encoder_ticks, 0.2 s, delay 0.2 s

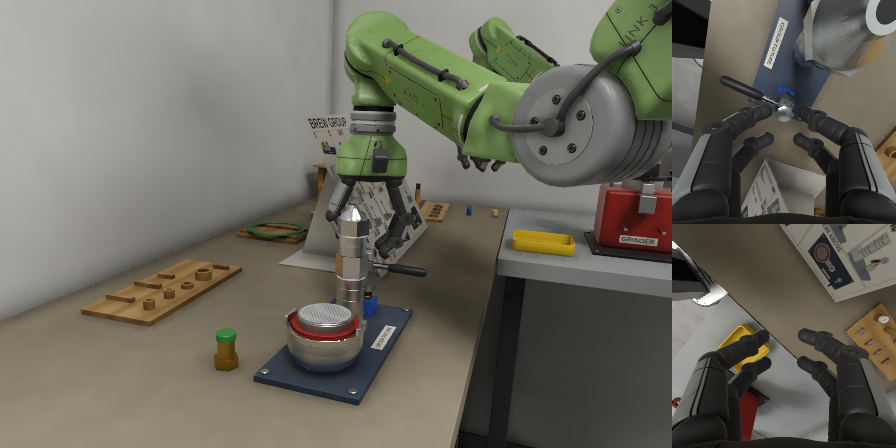R joints 35 -18 73 63 108 162 98, 404 -424 170, 0 0 -100, 90 -43 0, 31, tips 18 -23 146, 18 24 147, -18 24 147, -18 -24 147. L joints -20 -40 66 85 122 146 0, 359 94 101, 0 0 -100, 79 62 0, 27, tips 19 21 146, 18 -21 147, -18 -20 146, -18 20 146. Torso joints 803. Base. Camera -9 682 287, 57 -79 -22, -81 -59 3
2447,1842,2881,2760,3275,3889,3166,31,18,-23,146,18,24,147,-18,24,147,-18,-24,147,1816,1597,2796,3019,3434,3704,2050,27,19,21,146,18,-21,147,-18,-20,146,-18,20,146,803,0,0,2048

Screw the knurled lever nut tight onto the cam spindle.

2448,1842,2881,2760,3275,3890,3166,31,18,-24,146,18,24,147,-18,23,147,-18,-24,147,1835,1652,2718,3070,3381,3764,2382,26,19,21,146,18,-20,146,-18,-22,147,-18,21,146,803,0,0,2048
